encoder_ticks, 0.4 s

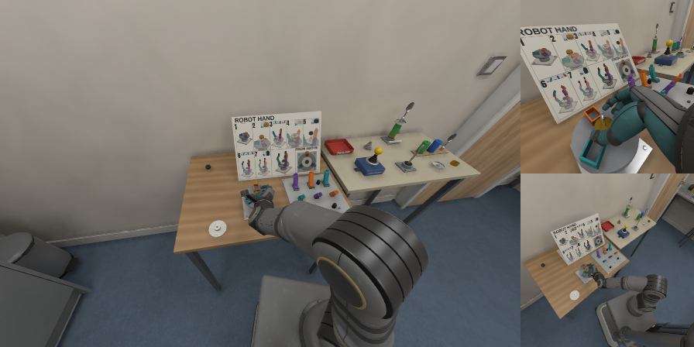R joints -63 11 -18 135 67 -35 29, 443 247 89, 52 58 -63, 74 -67 -1, 29, tips 12 13 104, 18 65 106, 4 44 76. Torso joints 470. Base. Head 9 46. Camera 19 172 636, 69 11 -72, 15 -99 0
1333,2173,1841,3582,2809,1645,2381,29,12,13,104,18,65,106,4,44,76,470,0,0,2048,2149,2568

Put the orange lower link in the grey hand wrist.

1384,2098,1793,3564,2920,1670,2218,32,12,13,104,17,65,105,4,51,84,470,0,0,2048,2149,2568
